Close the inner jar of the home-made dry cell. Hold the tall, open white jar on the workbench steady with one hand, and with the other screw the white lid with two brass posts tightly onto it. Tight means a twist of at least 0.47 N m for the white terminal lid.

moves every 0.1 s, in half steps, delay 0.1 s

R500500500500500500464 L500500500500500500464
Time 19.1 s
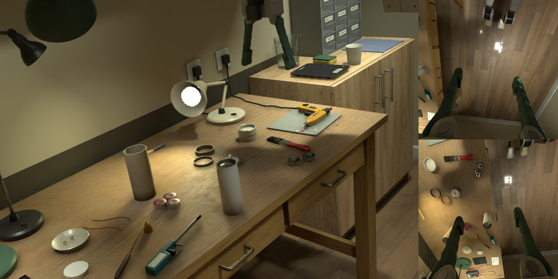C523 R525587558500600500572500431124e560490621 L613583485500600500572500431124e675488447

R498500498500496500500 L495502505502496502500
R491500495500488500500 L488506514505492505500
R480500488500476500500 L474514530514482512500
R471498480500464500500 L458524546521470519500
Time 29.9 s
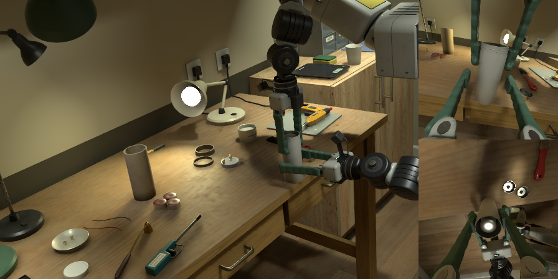C523 R536650567500600500569500572058e556545632 L535659567426508566567501575085e652649466

L500500500500500500460
L500500500500500500460
L500500500500500500460
L500500500500500500490
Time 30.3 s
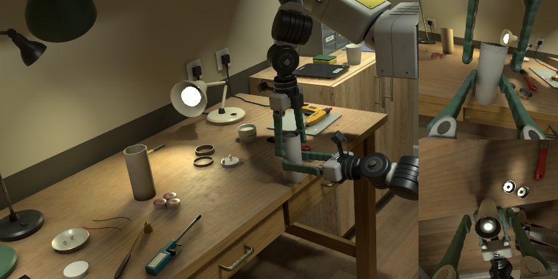C523 R536650567500600500569500572088e555545632 L535659567426508566566501575053e652649466

L500500500500500500490
R495500505 L500500500500500500490
R487500512
R473498528
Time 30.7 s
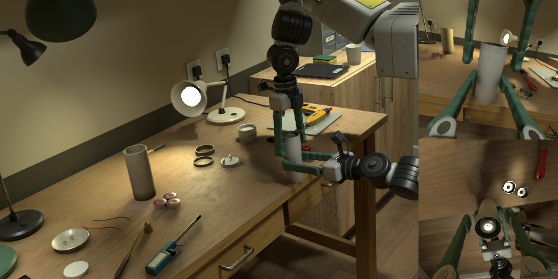C523 R536650568500600500569500572088e556546633 L535659567426508566566501575052e652649466

R455498544e511508525
R442500554500494502500e520490516
R435504561500484502500e517488510
R433510559500468502500
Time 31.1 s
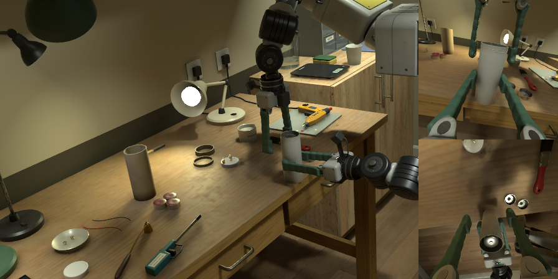C523 R523650579500600500565500576088e559545638 L536659567425508566566501575052e652649466

R433518557500452502500
R436522553502444502500
R438522550502444502500
R438522550500442502500
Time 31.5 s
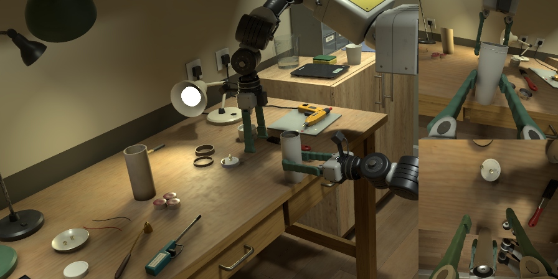C523 R510654590500600500536500593088e558547638 L535659567425508566566501575052e652649466

R438524550500442502500
R442522548500444502500
R445518543500448502500
R456514534500460502500
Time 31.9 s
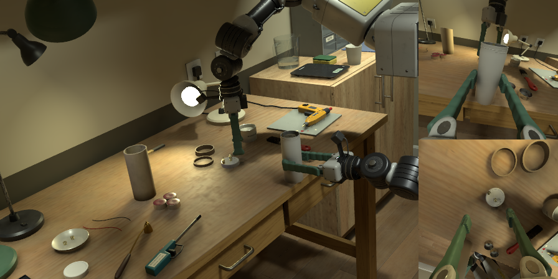C523 R496659602501600499488501599088e554548634 L535659567426508566566501575052e652649466

R471510522502474502500
R485506512502486502500
R495502505500494502500
hold
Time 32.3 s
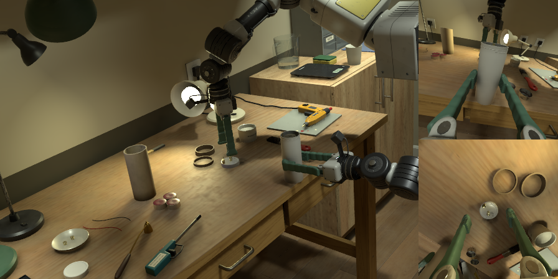C523 R491661605500600500476500597088e553548632 L535659567426508566566501575052e652649466

hold
hold
R502506498
R502516500
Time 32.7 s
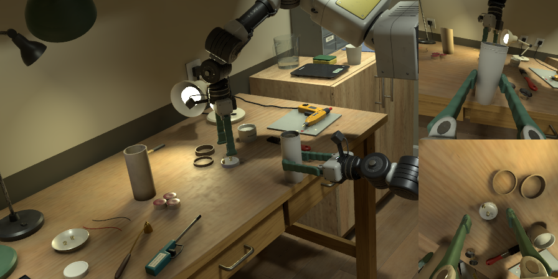C523 R491661605500600500475500597088e553549632 L535659567426508566566501575052e652649466

R502532500
R502544500
R502546500
R502540500
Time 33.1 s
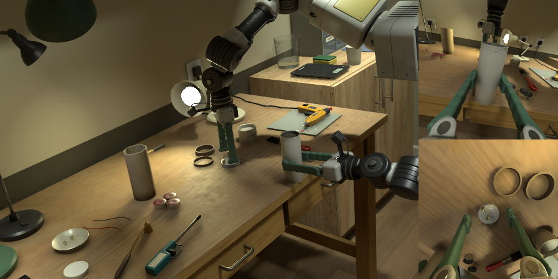C523 R492670605500600500475500597088e550553633 L535659567426508566566501575052e652649466

R500530500
R500518500
R500510500
R500506500
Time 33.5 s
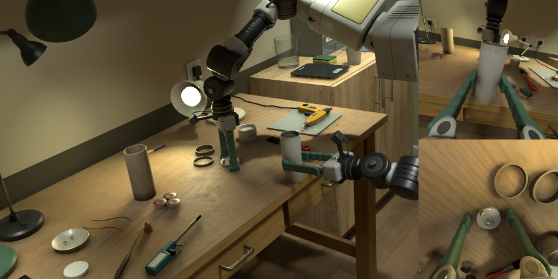C523 R492674605500600500475500597088e549556633 L536659567425508566566501575052e652649466

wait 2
R500502500500500500490
R500498500500500500490
R500496500500500500490
hold
R500500500500500500460
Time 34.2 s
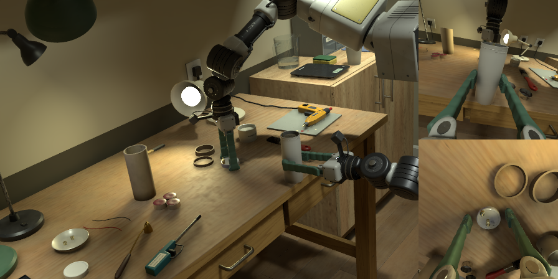C523 R492674605500600500475500597078e549556633 L535659567426508566566501575052e652649466

R500500500500500500460
R500500500500500500460
R500500500500500500460
R500500500500500500460
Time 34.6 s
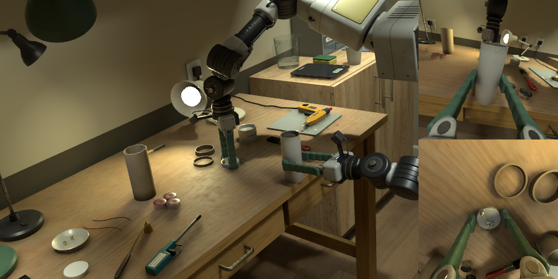C523 R492674605500600500475500597057e549556633 L535659567426508566566501575052e652649466

R500500500500500500490
R500500500500500500490
R500500500500500500490
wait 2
R500486500
R502470500
